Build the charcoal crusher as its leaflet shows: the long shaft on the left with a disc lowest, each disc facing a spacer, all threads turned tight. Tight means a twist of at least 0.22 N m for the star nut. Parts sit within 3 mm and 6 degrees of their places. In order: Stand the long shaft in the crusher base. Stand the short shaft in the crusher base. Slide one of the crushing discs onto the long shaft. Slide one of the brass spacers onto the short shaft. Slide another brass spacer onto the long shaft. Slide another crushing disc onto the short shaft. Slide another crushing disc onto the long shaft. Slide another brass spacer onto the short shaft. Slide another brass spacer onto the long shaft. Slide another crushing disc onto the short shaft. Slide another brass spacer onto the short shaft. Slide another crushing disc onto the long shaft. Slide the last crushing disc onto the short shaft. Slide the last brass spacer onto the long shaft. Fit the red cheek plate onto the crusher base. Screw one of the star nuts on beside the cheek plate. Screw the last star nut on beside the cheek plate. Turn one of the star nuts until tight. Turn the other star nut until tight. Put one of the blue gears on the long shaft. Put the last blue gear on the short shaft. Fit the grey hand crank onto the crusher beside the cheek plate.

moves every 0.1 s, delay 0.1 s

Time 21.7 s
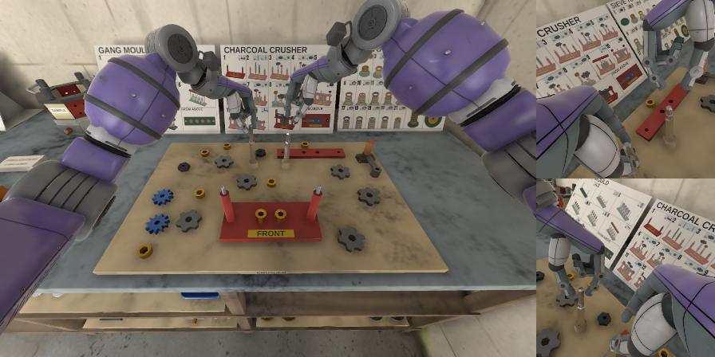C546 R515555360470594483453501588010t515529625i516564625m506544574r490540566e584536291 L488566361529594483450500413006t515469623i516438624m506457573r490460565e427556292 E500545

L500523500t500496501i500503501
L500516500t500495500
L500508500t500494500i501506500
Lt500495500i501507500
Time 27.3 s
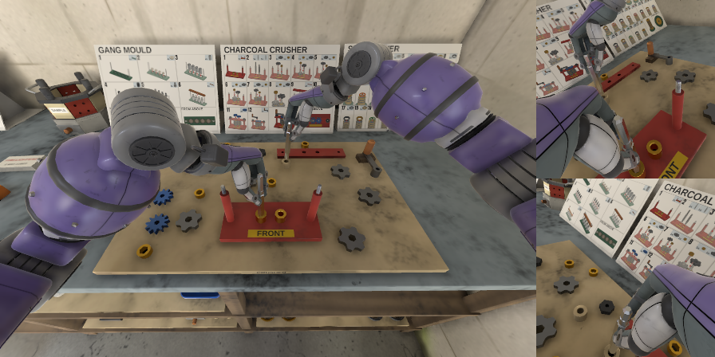C546 R515570361470594483451500587001t515535624i516559625m506544568r490540559e585543290 L496574311529594484455498411001t517465624i516442625m507455563r490457556e413573276 E500545

Rm500500497 Lt502485495i502515495
R500498498m500500497r500501499 Lt501493498i501507498
R499495495 Lt500501500i500500499
R499494491 L500500500i500499500
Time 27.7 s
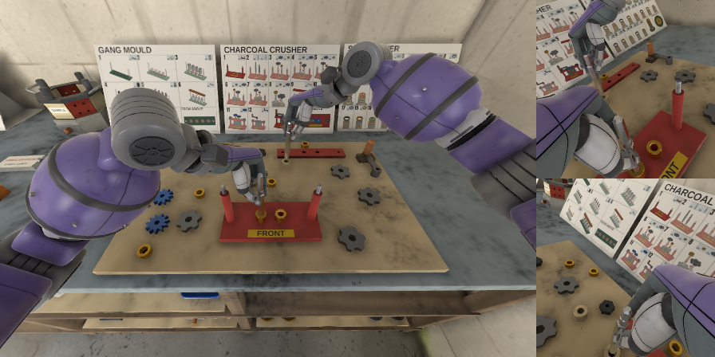C546 R515569360470594483451500587001t515535624i516559625m506544565r490541557e585543290 L496574311529594484455498411002t517465624i516441626m507455563r490457556e413573276 E500545

R499494487500501500500m500501499r500501499 Lt500501500i500499500
R498495482 L500493500t500502500i500498500
R497496479 L500482500t500500499i500500499
R497497478 L500470501500501500500t500505500i499495500m500500502r500501502
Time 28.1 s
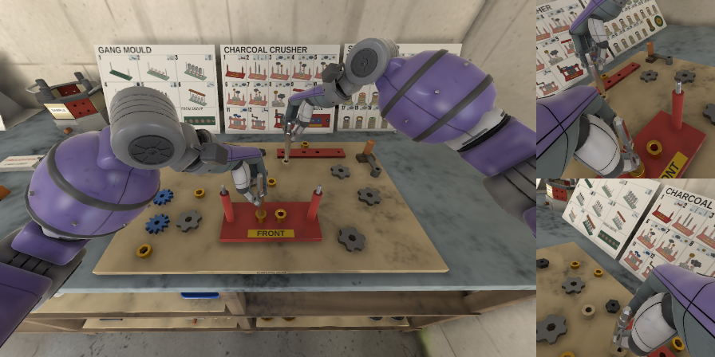C546 R514567355470594483452500588001t515535624i516559625m506545563r490543556e588543288 L496572311529594484455498411005t516467624i516439626m507455563r490457556e413572277 E500545

R497497477500501500500 L500461501500502501500t499511500i499489500m500501505r500501505
R497497477 L497473511500509501500t499516501i499484501m500501504r500502506
R497498476 L492496526500519500500t499515500i499486500m500501507r500502506
R496498477499500500500e510497493 L489517535500526499500m500500506r500501505
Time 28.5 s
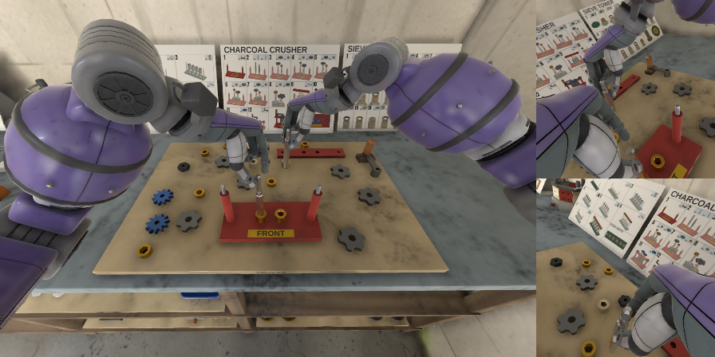C546 R512566345470594484453500588002t515535624i516559625m506545563r490543556e593544285 L495559313527594482450498414019t516477624i515429625m507456567r490459560e416564284 E500545

R496498477 L489528535500527499500m500500505
R497497477499501499500 L490532532500527499500
R497498476t503517494 L490533532501527499500i500499500m500500501r500500501
R496497477 L491531532501526499500
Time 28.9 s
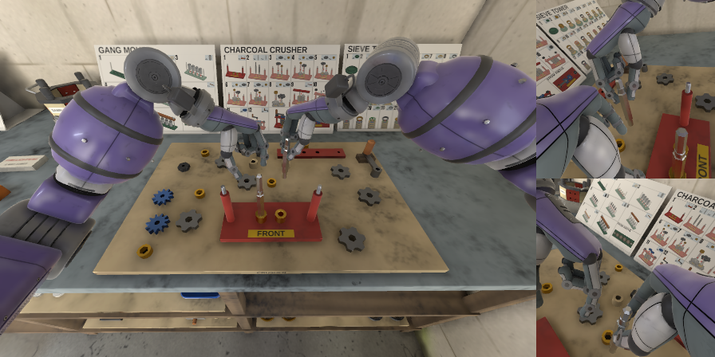C546 R511565334470594484454501589002t515535624i516559625m506545563r490543556e597543282 L490570327519594471420498440033t515486624i515420625m507456573r490460565e418565284 E500545

R497498477 L491531531501526500500
R497498477 L492526525501522500500
R497498476500501500500 L494520519501516500500
R497498477 L496511511501509501500
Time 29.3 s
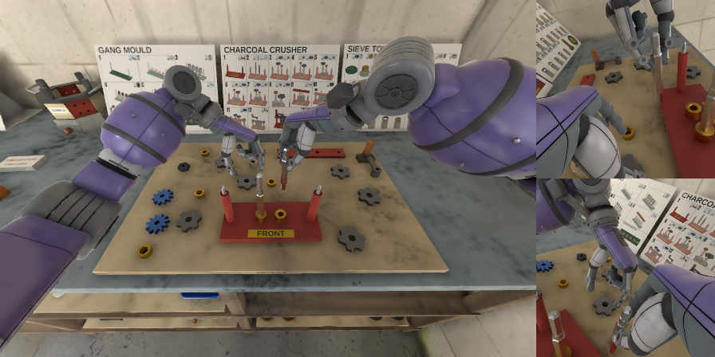C546 R509564324470594484454501589001t516535624i516559625m506545563r490543556e600543279 L486583340509594466403500474033t515487624i515420625m507456574r490460566e428561290 E500545

R497498478 L498505505
R497498481499500500500
R497499485
R498500488e503496498 L500500500500500500500
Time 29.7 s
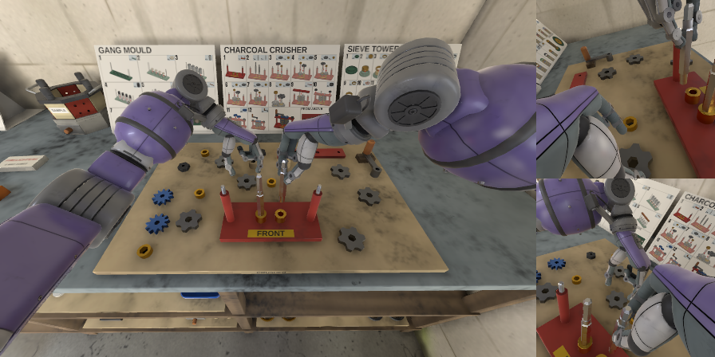C546 R508563315470594484455501590001t516535624i516559625m506545563r490543556e602543278 L485586343505594466402499482033t515487624i515420625m507456574r490460566e432559293 E500545

R499502492
hold
hold
R500500500
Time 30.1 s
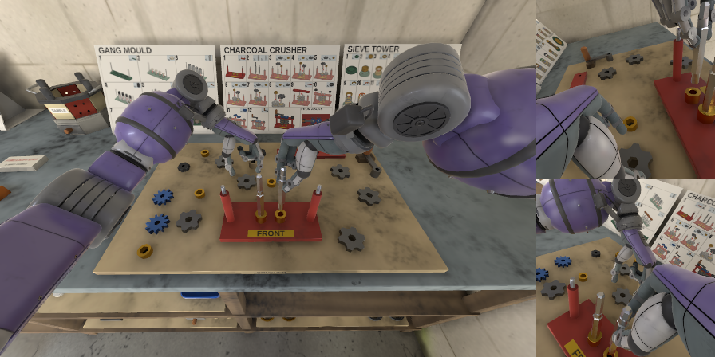C546 R508564311470594484455501589001t516535624i516559625m506545563r490543556e602542277 L485586343505594466402499482033t515487624i515420625m507456574r490460566e432559293 E500545

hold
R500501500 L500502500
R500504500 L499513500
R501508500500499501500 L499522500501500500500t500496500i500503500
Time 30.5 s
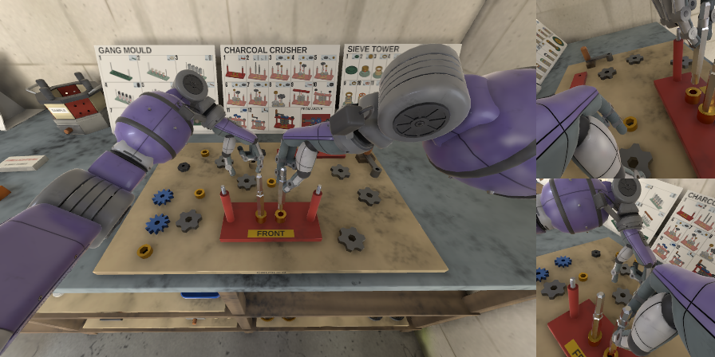C546 R508564311470594483455501589001t516535624i516559625m506545563r490543556e602542277 L485586343505594466402499482033t515487624i515420625m507456574r490460566e432559293 E500545

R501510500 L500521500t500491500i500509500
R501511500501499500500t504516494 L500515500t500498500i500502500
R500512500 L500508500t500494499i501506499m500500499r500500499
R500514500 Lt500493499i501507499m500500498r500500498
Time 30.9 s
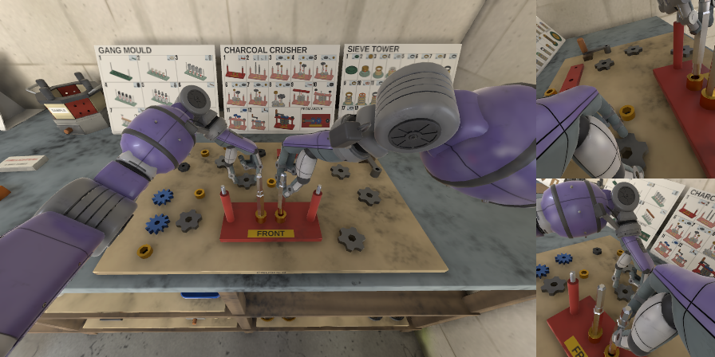C546 R508568311470594484454501589001t516535624i516559625m506545563r490543556e603545275 L485594343506594467402500482026t515482624i515424625m507456574r490460566e432562291 E500545

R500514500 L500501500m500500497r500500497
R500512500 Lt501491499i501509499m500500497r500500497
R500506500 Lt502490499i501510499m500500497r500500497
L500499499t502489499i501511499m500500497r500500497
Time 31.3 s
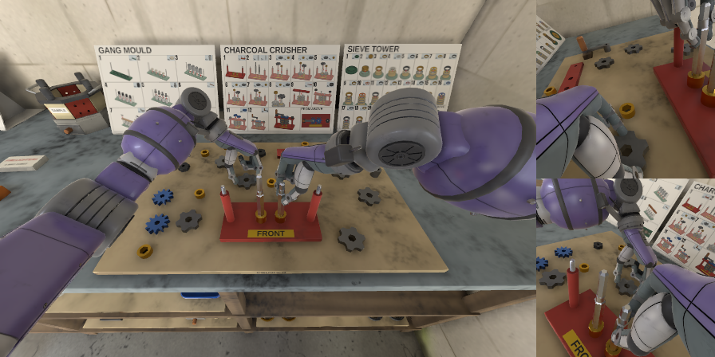C546 R508574311470594484454500589001t517535624i516559625m506545563r490543556e604548274 L485595343505594467402499482026t514482624i515425625m507456571r490460563e432563291 E500545

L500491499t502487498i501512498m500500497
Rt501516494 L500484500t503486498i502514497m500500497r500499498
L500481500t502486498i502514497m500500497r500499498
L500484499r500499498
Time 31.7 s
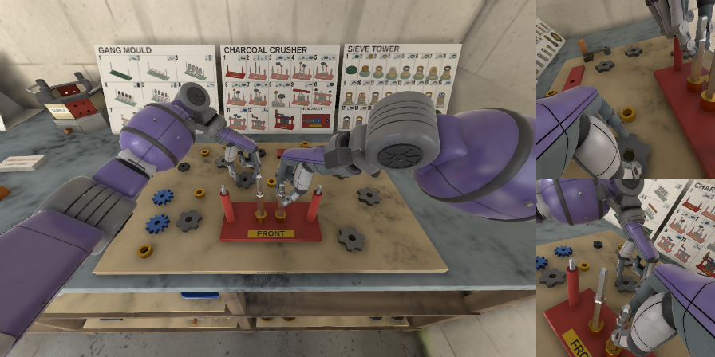C546 R508574311470594484454500589001t517536624i516559625m506545563r490543556e604548274 L485591343505594467402499482018t515476624i515430625m507456567r490460560e432561292 E500545

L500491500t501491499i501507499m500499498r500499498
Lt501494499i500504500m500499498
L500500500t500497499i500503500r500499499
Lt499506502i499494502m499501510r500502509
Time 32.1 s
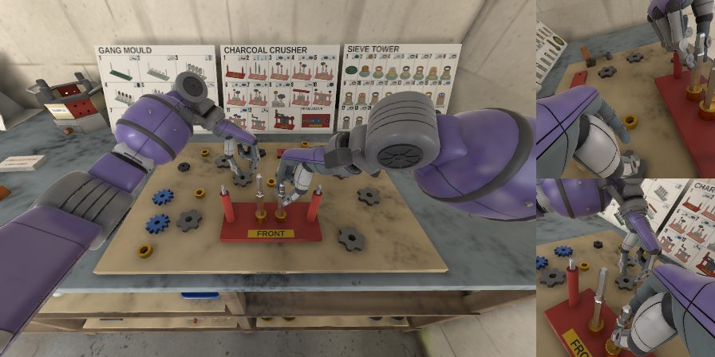C546 R508574311470594484454500589001t517536624i516559625m506545563r490543556e604548274 L485587343505594467402499482007t516469623i516437624m507455564r490458557e432560292 E500545

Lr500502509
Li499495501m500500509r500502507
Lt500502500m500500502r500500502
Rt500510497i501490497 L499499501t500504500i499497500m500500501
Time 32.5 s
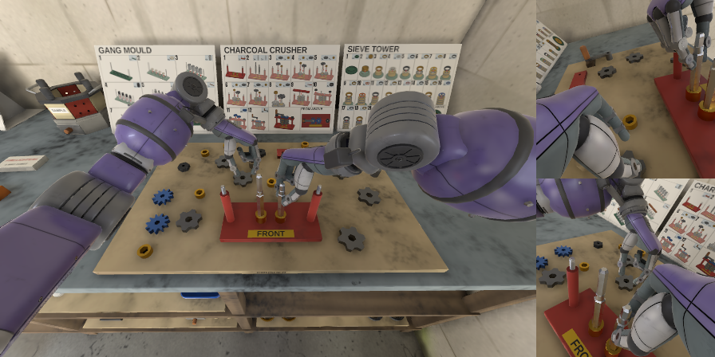C546 R508574311470594484454500589001t517536624i516559625m506545563r490543556e604548274 L485587343505594467402499482015t515474625i515431625m506457573r490460566e432560292 E500545

R500499500t500502500i500498500 L497496504t500509500i500492500
Rt500499500i500501500 L495494506t500512500i500489500
Rt500499500i500501500 L493497507
R500495500t500498499i500502499 L494500506
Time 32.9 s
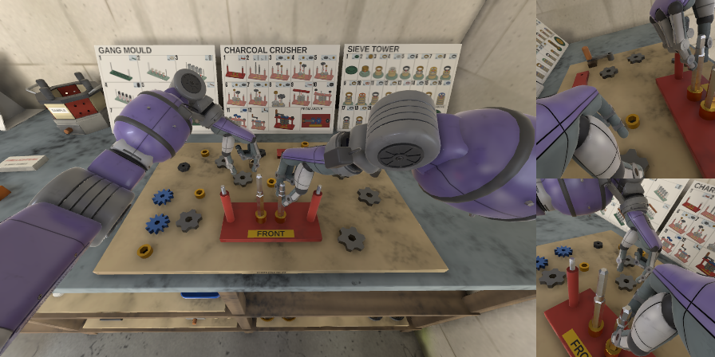C546 R508574311470594484454501589003t516534624i516560626m506545563r490543556e604548274 L484585345505594467402499482026t515482625i515424625m506457574r490460566e432558293 E500545

R500484500t501498500i500502500 L497501504
R501472500t500494500i500506500m500499503r500499503 L499500501
R502462500501500499500t499494500i499505500m500498504r500498506
R506456500501500498500m500499508r500497507
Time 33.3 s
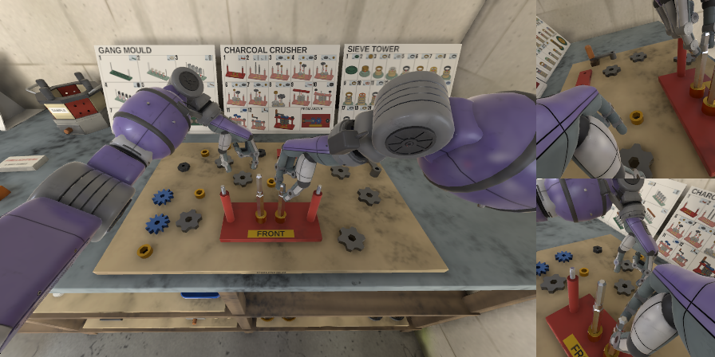C546 R508568311470594484454500589008t517531624i516563625m506545563r490543556e603545275 L482585346505594467402499482033t515487625i515420625m506457574r490460566e433557294 E500545

R516458499501500497500t499498500m500499507r500499506
R527465499502500497500m500500505r500500504
R538477500502500496500r500500503
R544488500501500496500m500500502e525490471
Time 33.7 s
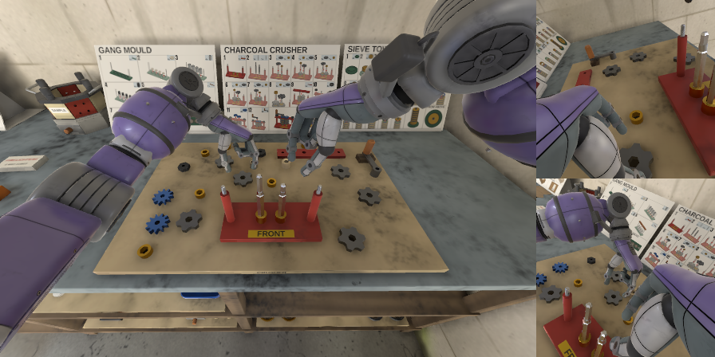C546 R515550311473595486454500589013t516526624i515567625m507543572r490540564e605536275 L482585346505594467402499482033t515487625i515420625m506457574r490460566e433557294 E500545

R546495499501500497500
R548499499502500497500m500501502
R548501499502500496500
R547501500502500496500
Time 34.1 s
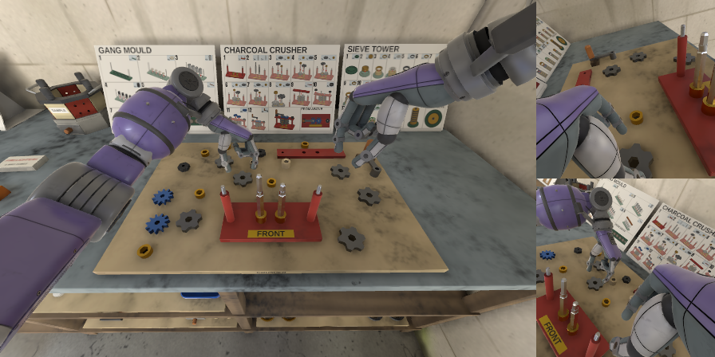C546 R535547311478597489454500589014t516526624i515567625m507543574r490540566e616533261 L482585346505594467402499482033t515487625i515420625m506457574r490460566e432557294 E500545

R546501500501500497500
R541501499501500497500
R532501499501500497500
R521501500
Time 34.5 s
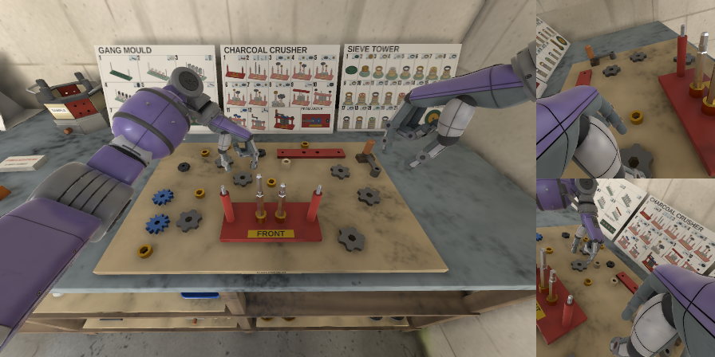C546 R555547311483598491454500589014t516526624i515567625m507544574r490540566e623531245 L482585346505594467402499482033t515487625i515420625m506457574r490460566e432557294 E500545

R510500501500500499500
hold
hold
L500508500499500499500
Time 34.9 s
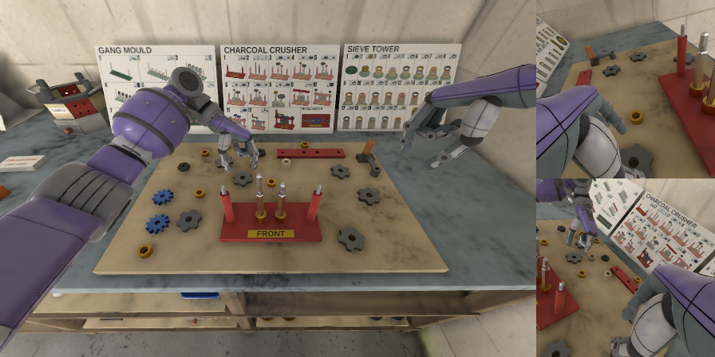C546 R561547311484598492454500589014t516526624i515567625m507544574r490540566e624531241 L482585346505594467402499482033t515487625i515420625m506457574r490460566e432557294 E500545

L500516501
L500519501
L500517500t500496500i500503500
L500513500t500490500i500508500
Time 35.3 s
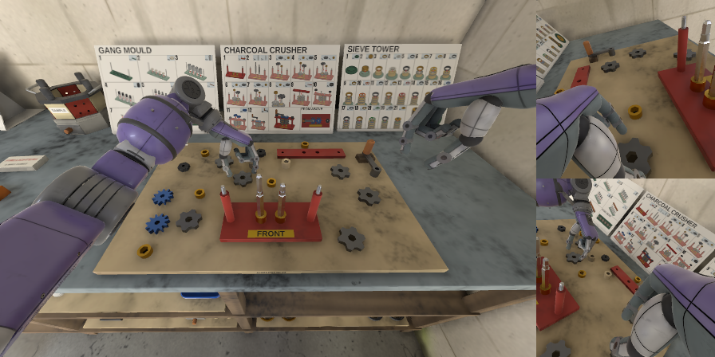C546 R561547311485598492454500589014t516526624i515567625m507544574r490540566e624531241 L482591346506594466402500482033t515487625i515420625m506457574r490460566e433559293 E500545

L500509500t500497500i500502500
Lt500494499i500505499m500500499r500499499
Lt501491498i501508498m500500497r500500497
Lt501488498i501511498
